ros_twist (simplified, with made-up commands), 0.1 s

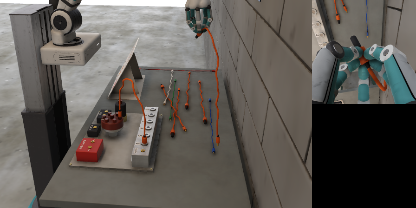R 675 -87 498, 14 -2 -99, 53 -84 9, 18, tips 0 -17 145, 13 -4 146, 11 13 146, -11 14 145, -14 -4 146. Base. Camera 629 -1560 832, -9 90 -42, 100 10 0

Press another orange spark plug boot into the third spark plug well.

twist: {linear: {x: 0.003, y: 0.001, z: -0.001}, angular: {x: 0.00, y: 0.00, z: 0.00}}
gripper: {position: 0.004}
thumb: {thumb_x: 0.000, thumb_y: 0.000, thumb_z: 0.000}
index: {index_x: 0.000, index_y: 0.000, index_z: 0.000}
middle: {middle_x: 0.000, middle_y: 0.000, middle_z: 0.000}
ring: {ring_x: 0.000, ring_y: 0.000, ring_z: 0.000}
little: {little_x: 0.000, little_y: 0.000, little_z: 0.000}
cmd_vel: {linear: {x: -0.077, y: -0.276}, angular: {z: 0.00}}
